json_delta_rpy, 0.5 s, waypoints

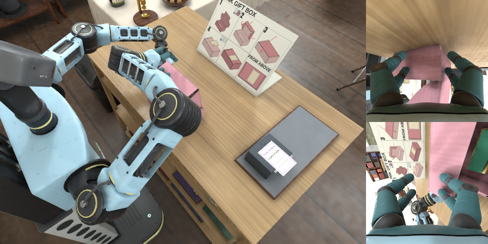R 494 93 1084, 79 5 -61, -61 -4 -79, 47, tips 19 -32 131, 19 31 131, -19 32 131, -19 -32 131. L 523 158 895, -30 -64 -71, 91 -42 0, 77, tips 19 47 131, 19 -47 131, -19 -47 131, -19 47 131. Base. Camera 147 -464 1715, 32 43 -85, 79 -61 -1

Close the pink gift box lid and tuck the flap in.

{"right": {"position": {"x": -9.1, "y": -0.9, "z": -27.8}, "rotation": {"roll": -2.1, "pitch": 27.7, "yaw": -2.2}, "grip": 0.47, "thumb": {"thumb_x": 0.0, "thumb_y": -0.2, "thumb_z": -0.3}, "index": {"index_x": 0.0, "index_y": 5.0, "index_z": 0.3}, "middle": {"middle_x": 0.0, "middle_y": 2.5, "middle_z": 0.4}, "ring": {"ring_x": 0.0, "ring_y": -0.8, "ring_z": -0.3}}, "left": {"position": {"x": -0.9, "y": -1.2, "z": -1.2}, "thumb": {"thumb_x": 0.0, "thumb_y": 0.5, "thumb_z": -0.2}, "middle": {"middle_x": 0.0, "middle_y": 0.2, "middle_z": 0.0}, "ring": {"ring_x": 0.0, "ring_y": 0.2, "ring_z": -0.1}}, "base": {"forward": 0.0, "left": -0.1, "turn_left": 0.0}}
